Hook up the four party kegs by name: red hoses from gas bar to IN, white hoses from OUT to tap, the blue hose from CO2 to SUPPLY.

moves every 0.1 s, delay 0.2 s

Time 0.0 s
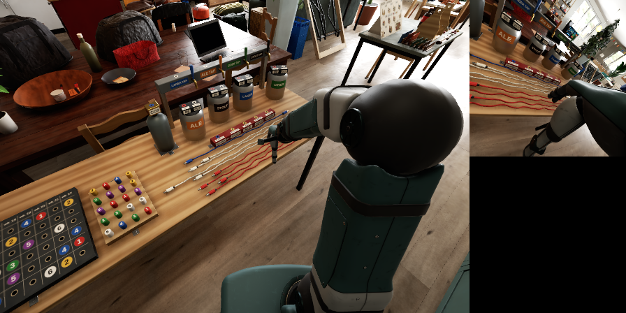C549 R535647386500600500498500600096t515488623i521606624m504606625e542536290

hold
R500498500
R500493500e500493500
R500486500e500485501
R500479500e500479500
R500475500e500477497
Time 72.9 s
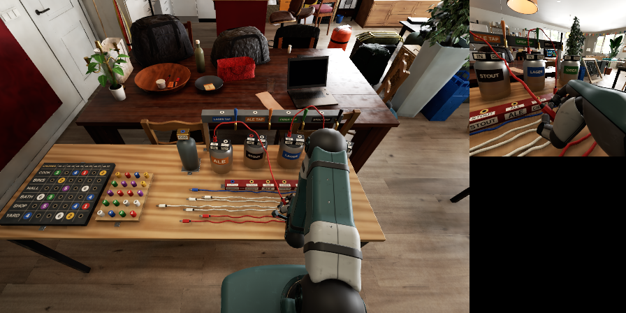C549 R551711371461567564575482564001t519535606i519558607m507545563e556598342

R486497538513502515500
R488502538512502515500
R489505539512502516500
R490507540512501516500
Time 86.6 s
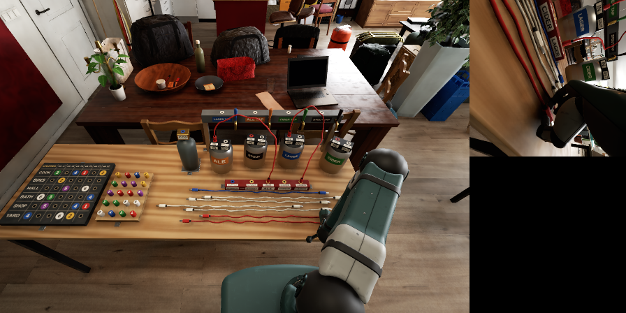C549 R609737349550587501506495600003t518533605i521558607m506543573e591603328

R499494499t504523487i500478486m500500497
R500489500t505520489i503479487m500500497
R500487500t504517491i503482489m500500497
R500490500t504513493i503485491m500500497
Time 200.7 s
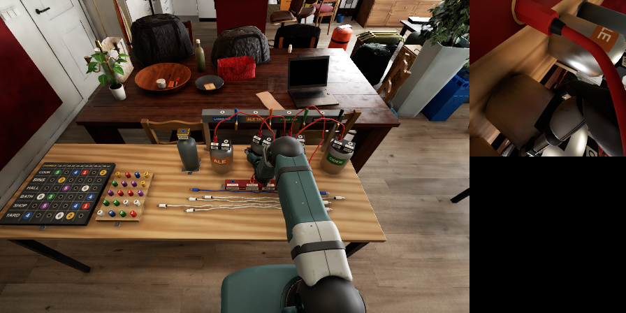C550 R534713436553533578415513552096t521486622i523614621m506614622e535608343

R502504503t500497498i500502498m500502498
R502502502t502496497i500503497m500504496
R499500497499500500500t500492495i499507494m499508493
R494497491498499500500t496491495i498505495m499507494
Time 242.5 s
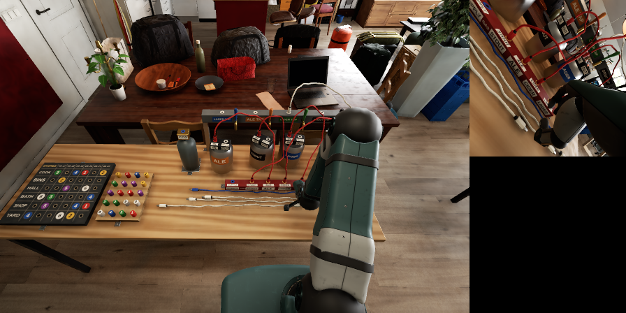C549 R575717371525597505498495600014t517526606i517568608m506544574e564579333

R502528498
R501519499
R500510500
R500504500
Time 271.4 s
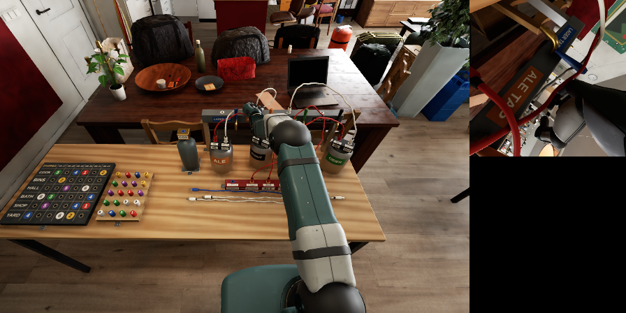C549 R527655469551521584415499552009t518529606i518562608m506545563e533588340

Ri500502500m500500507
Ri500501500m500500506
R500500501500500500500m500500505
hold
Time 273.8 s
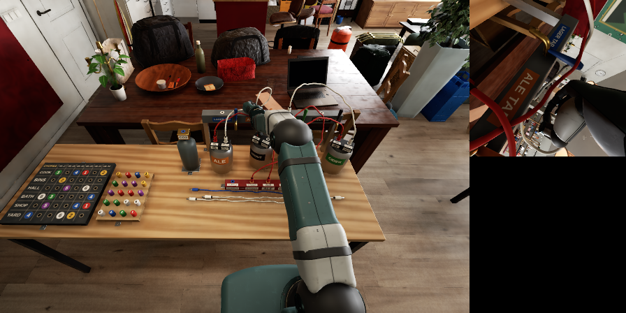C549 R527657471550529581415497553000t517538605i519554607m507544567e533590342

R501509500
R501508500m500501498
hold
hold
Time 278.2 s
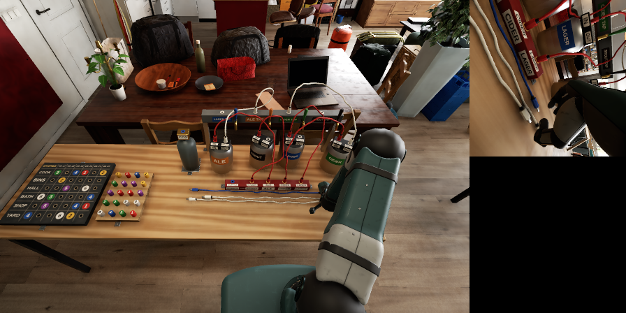C549 R611725376550587506495496600015t517526606i517568608m506543574e582591331

R500511500
R499504500
hold
hold
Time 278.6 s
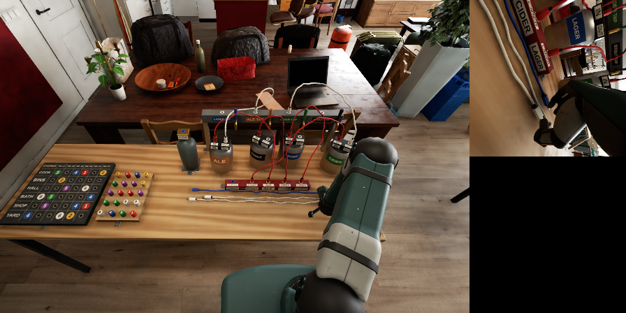C549 R612730376550586506495495600015t517526606i517568608m506543574e583597332

R500500500
hold
R500501501
R500508503t500505498i501495498m500500499
R499514506t500502500i500499500m500500501
R499514505t500508497i501493497m500500499
R500508501t500499501i500501501m500500501
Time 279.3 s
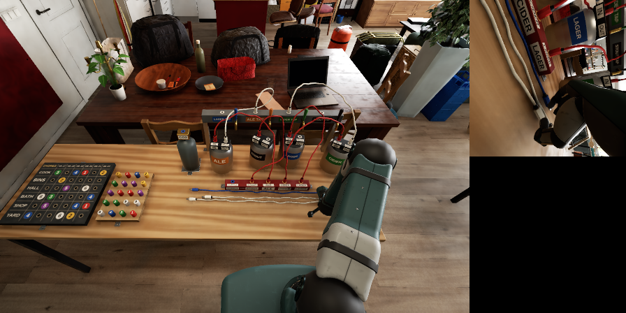C549 R612734378550587507495495600011t517529606i518566607m506543574e583600333

R500504490500501500500t500505498i501494498m500500498
R501502482500502500500t500497502i499502502m500500501
R500503487
R500505499
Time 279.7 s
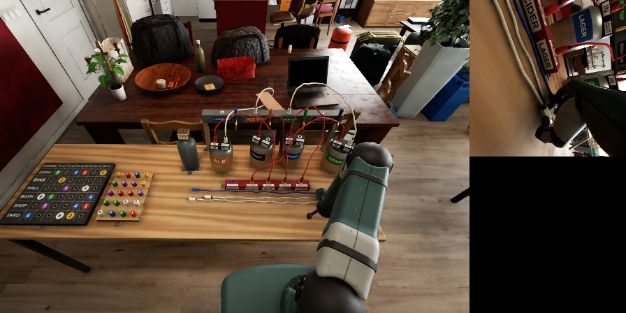C549 R612736374550587506496495600006t517532605i518562606m506543573e584602332

R500505503
Ri500501500
hold
hold
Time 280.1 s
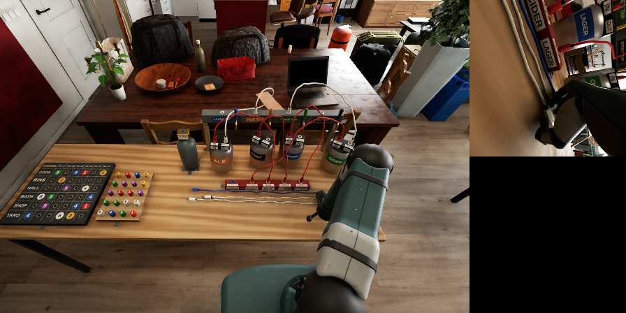C549 R612737374550587506497495600010t517529606i517565608m506543574e585603333

Rt501505500i501495500
hold
Ri501495500
Rt500502500i500495500
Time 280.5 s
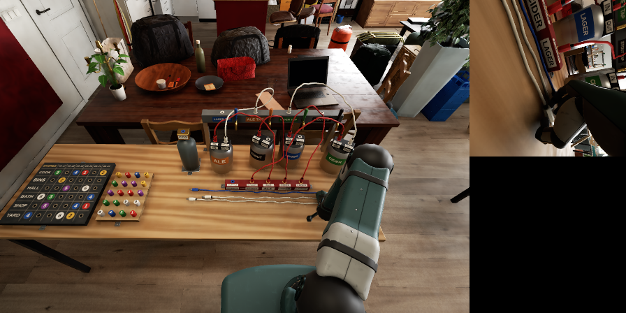C549 R612737374550587506497495600006t517532606i518563608m506543574e585603333

Rt500499500i500495499
Rt500502498i501494497m500500499
Rt502513493i503485491m500500497
Rt503523487i505478485
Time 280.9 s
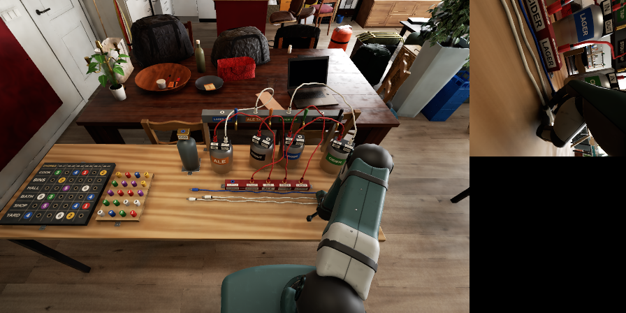C549 R612737374550587506497495600004t517532606i518560608m506543574e585603333

R500498499t503524485i505477484m500500497
R499494499t503524485m500500497
R500490500t503522486i504478485m500500497
R500487500t503519489i504481488m500500497
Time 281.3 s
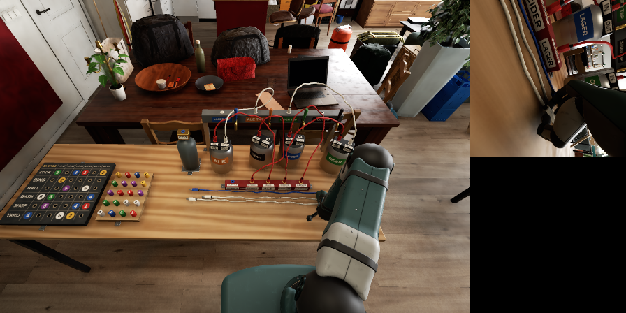C549 R612735374549587506497495600001t517535605i518559607m506543570e584602332

R500489500t502515492i503484491m500500497
R500494500t501510495i502487494m500500497
Rm500500497
R501499500i502488493m500500497
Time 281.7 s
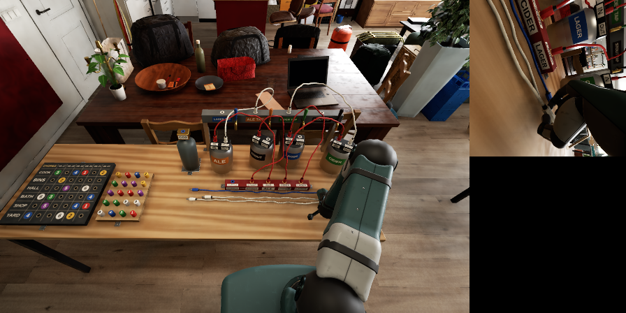C549 R612732374549587506496495600001t517535606i519559608m506543567e584598332

hold
hold
Rm500501499
R498497501500501501500
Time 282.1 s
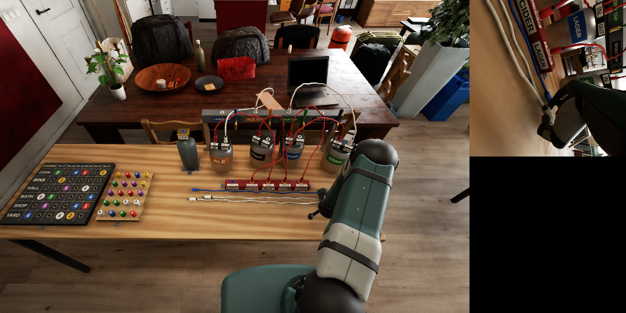C549 R612732374550587506497495600002t517534606i518559608m506543564e584598332

R495492501502502502500
R491484503505504505500
R485474505508507508500
R481466506510508510500
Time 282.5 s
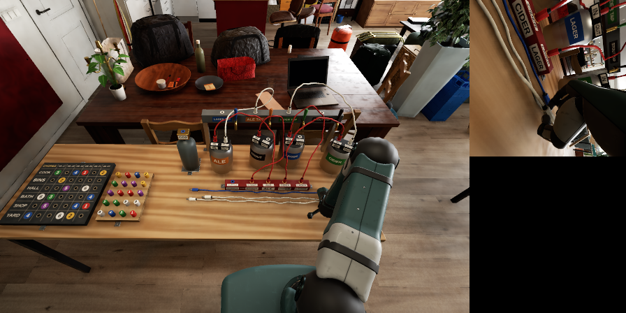C549 R610728375547588507500492600002t517534606i518559608m506544563e583595332

R479462506512509511500
R479462506512509512500t502514493i503486491m500501500
R479462507512509513500t503516491i504484489
R479462507511509513500t503519489i504481487
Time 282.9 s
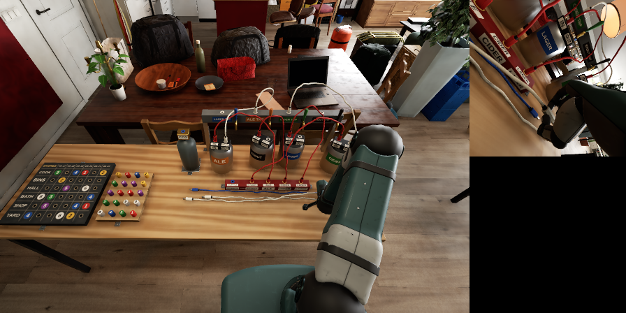C549 R600712378532593518517476596002t517534606i518559608m506545563e578582330

R478462507512508513500t502515492i503485490m500500499
R478463506511508514500t502511495i503488494
R478463506511507514500t502512494i502487492
R479463507511507514500
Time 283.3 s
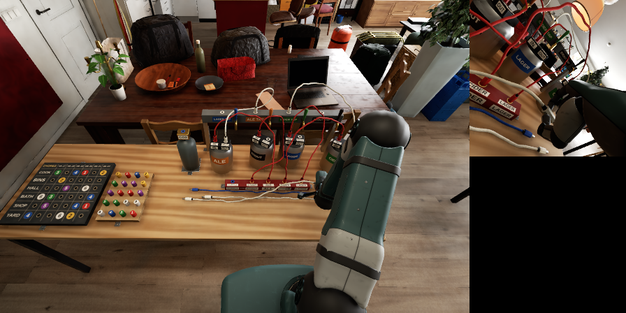C549 R591696381516594531533466588002t517534605i522558608m506545562e571570326

R478464508511506515500t503511495i497489493
R478465509511506515500
R477466511511505515500
R476468514511505516500
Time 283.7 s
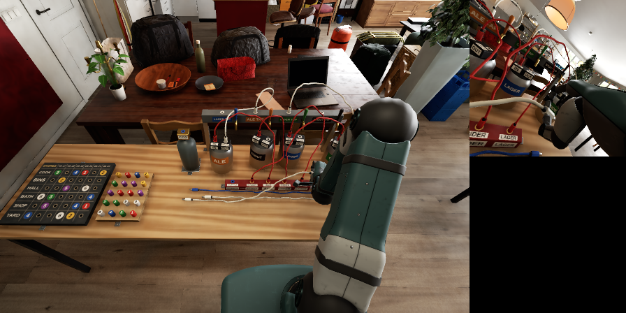C549 R581680385500589545549461578002t517534606i519559608m506545562e565560320

R476471517510504516500
R477477521510503516500t503513493i503487492m500500501
R478485525510503517500t503515492i503485491
R479492528510503517500
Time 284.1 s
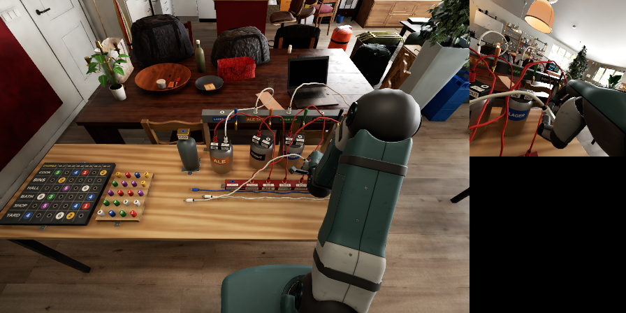C549 R571669393483580558562463569002t518534606i519559608m506545562e559554317

R480497531509503517500t502511495i501488493m500500499
R481502534509503517500
R482506536509502517500
R482508537508502518500t503513494i503487493
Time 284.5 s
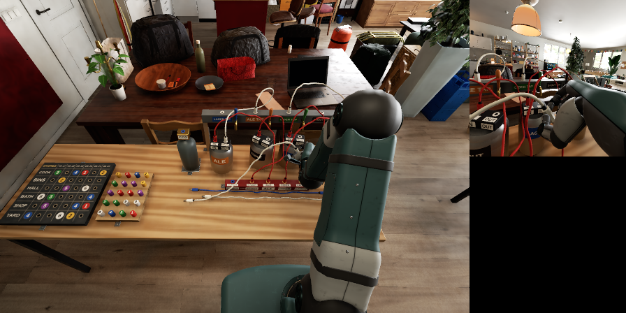C549 R562668407468566568573471562002t518534606i518559608m506545562e555559322

R483509537508502518500t503515492i503485491m500500501
R483509536508502518500t502518490i503482488
R483509536507502518500t503520488i501480486
R482509536507501517500t504522486i503478484
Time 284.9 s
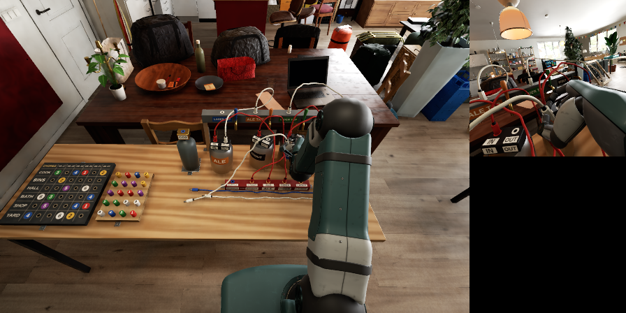C549 R554671422455548576580485557002t516535605i520558608m506545563e552570331

R481510535506500515500t505524485i505476482
R480510530504499512500
R481509524502498508500
R483507518
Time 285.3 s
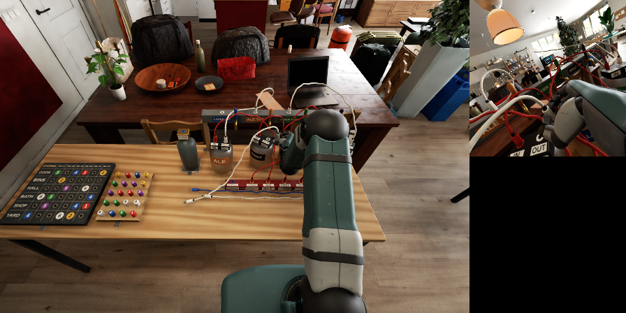C549 R546674436447532578582497557001t516535605i518558608m506545563e548582337

R486505512501498501500
R490504507
R495502503500499500500
hold
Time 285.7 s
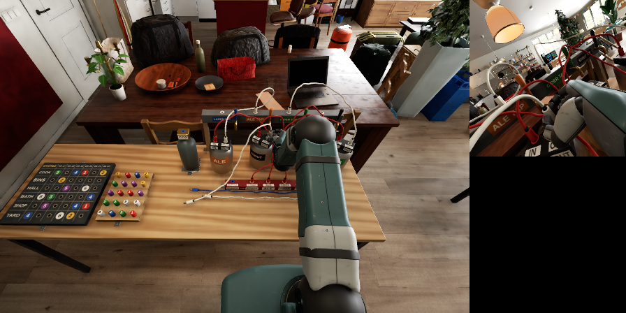C549 R540677441444530577581498559001t516535605i518558608m506545563e546587340

hold
hold
hold
hold
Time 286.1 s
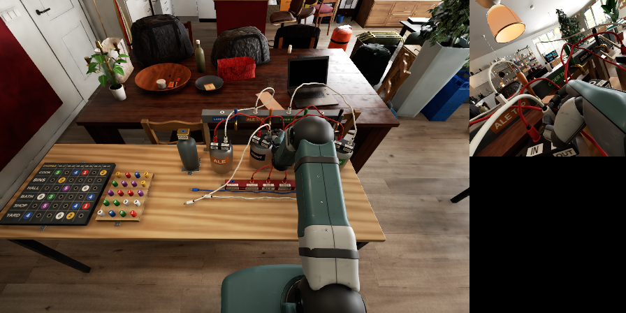C549 R540677441444531577581498559001t516535605i518558608m506545563e545587340

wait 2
R499503500
R497507501
R498509501
R500508500
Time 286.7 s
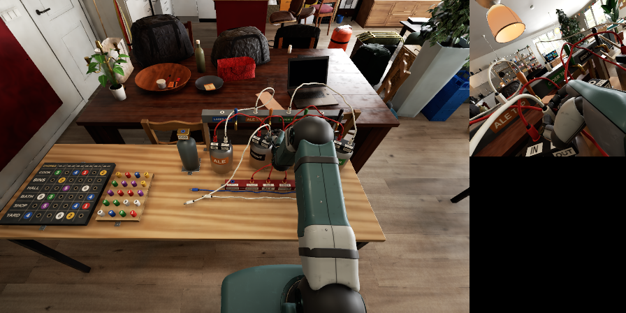C549 R540678441444531577580498560001t516535605i518558608m506545563e545588340

R501506500500501502500
R502505500500501504500
R501507500
R501511499
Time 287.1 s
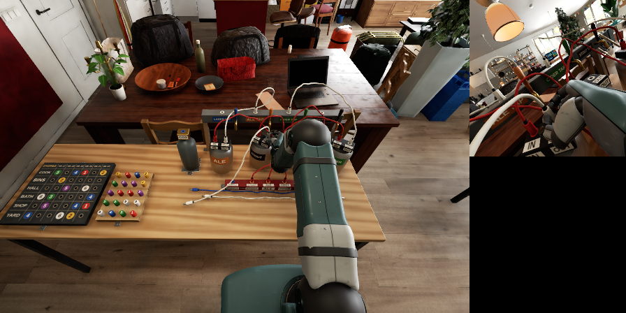C549 R540681441443529577581500559001t516535605i518558608m506545563e545591341

R500510499
R500506500
R500505499499500501500
hold
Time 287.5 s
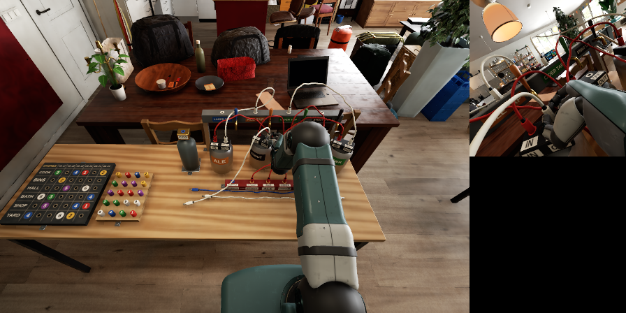C549 R540682441443528577581501559001t517535605i518558608m506545563e545593342

hold
R500502500
R500500500499500500500t504521488i505479486m500500501
R500497500499500499500t502509496i502491494m500499505
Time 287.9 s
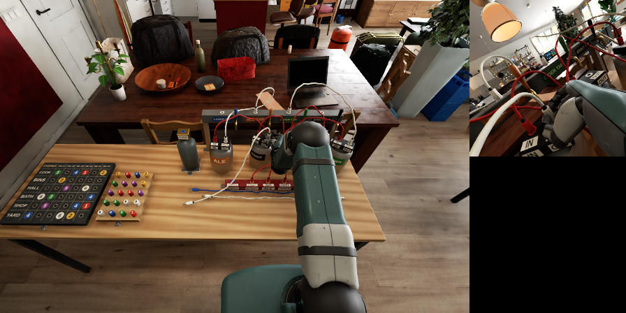C549 R540682441443528577581501559001t517535605i518558608m506545563e545592342

R500494500498499497500t501497502i500503499m500499509
R500489500497499497500t501494501i499506499m500501508
R501485500497499497500t501494501i499506499m500501504
R501488500497499497500t501495500m500500502
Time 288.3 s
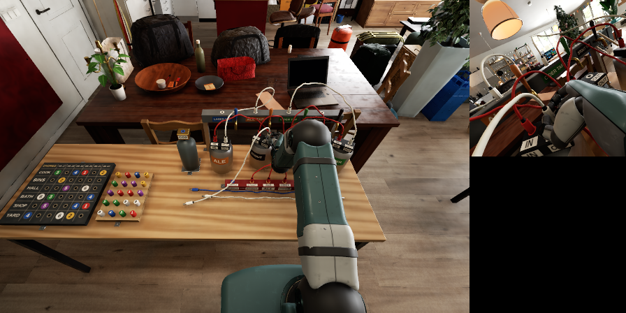C550 R540680441444532576581501559006t517532607i518562607m506544571e545589340

R501493500497499497500t501499500i500501500
R500497500498499498500t500501500m500500501
Rm500500502
hold
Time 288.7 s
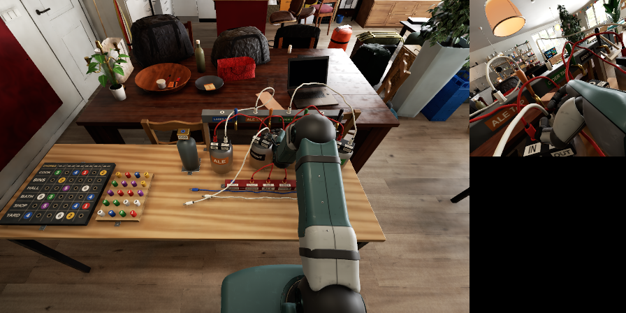C549 R540677441444537574580500560011t518529607i518565607m506544573e546584339

Rm500499501
Rt500502500i500498501
Rt500504500i500496501
R500501501t500504500i500495500
R500502501i501495500
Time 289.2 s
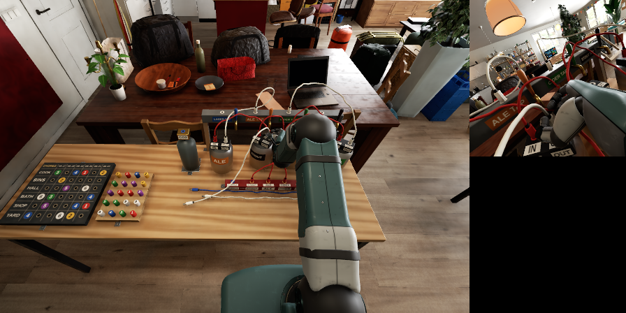C549 R540677441444537574580500560007t517531607i518564608m506543574e545584339

Rt500502500i501495500
Rt500497500i501495500
Ri500495500
Ri500495500
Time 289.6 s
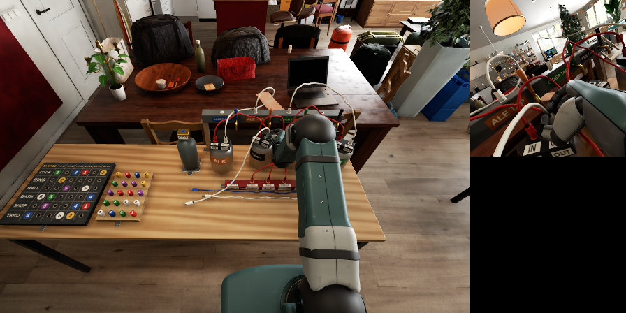C549 R540678441444537574580500560003t518532607i519557608m506543574e545585339

Ri500495500
Ri501495499
Ri501495499
R500502500t501505498i501496497
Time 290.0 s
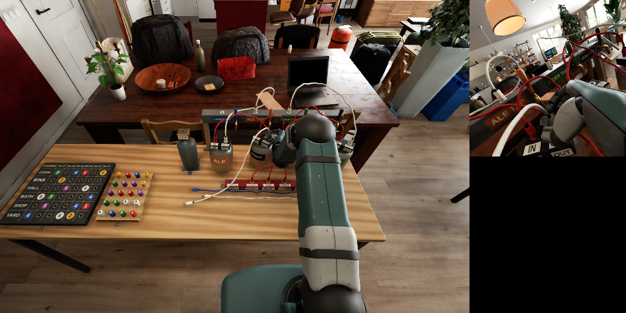C549 R540678441444537574580500560002t517530607i519552608m506543574e545585339

R500504500t501514494i502489492m500500498
R499507499t502520490i503484488m500500497
R499510499t501517491i503485489m500500497
R498516500t502519490i504482487m500500497
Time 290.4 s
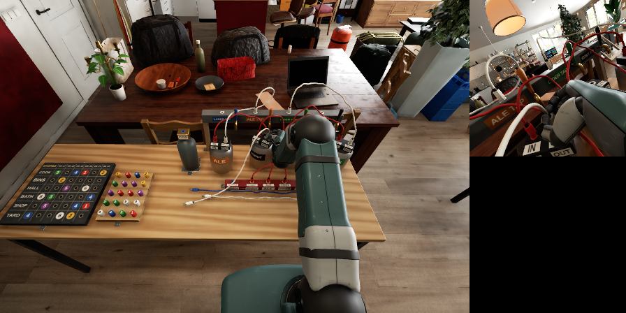C549 R540678441444537574580499560000t518534606i520551607m506543572e545586340

R497522501t502521488i504480485m500500497
R498523500t502523486i505478483m500500497
R499522497t502524485i505477482m500500497
R500514496m500500497
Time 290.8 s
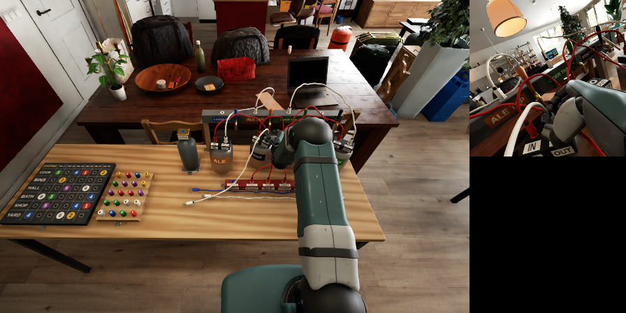C549 R540680443444536575580498560000t519535605i520551606m506543568e545589342

R501508496m500500497
R501505497m500500497
Rm500501498
Rm500501498
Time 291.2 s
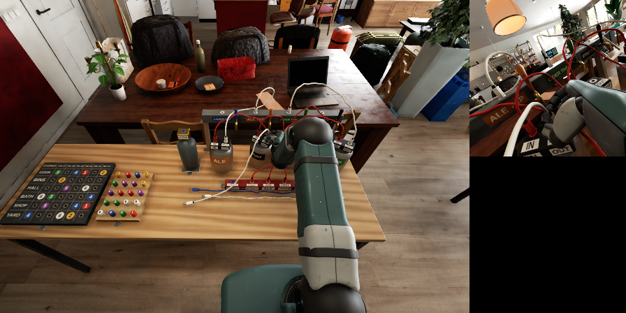C549 R540680442444537574580499560000t519536605i520551607m507544565e545587340

R501506496t503524484i506476480m500501499
Rm500501499
R501502498t502520487i505481484m500500501
R501498500t500509496i501495495m500498504
R501496500t499497500i499510500m500497507
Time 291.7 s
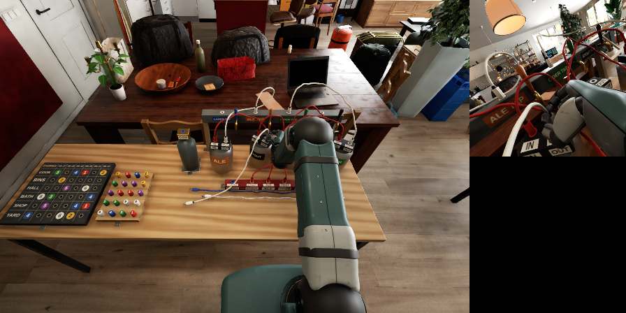C549 R540680442444537574580499560000t519536605i519551607m506545563e545587340

R501497499500500500500t499493501i498513500m500499506
Rt500492502i498513500m500500504
Rt500495501i499507501m500500503
R500500501t500499500i500502500m500501504
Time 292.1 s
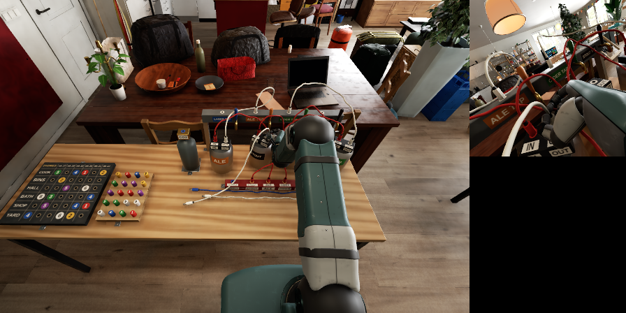C549 R540679442444538574580500560005t517532606i518561607m507543570e545586340

Ri500499500
hold
hold
hold
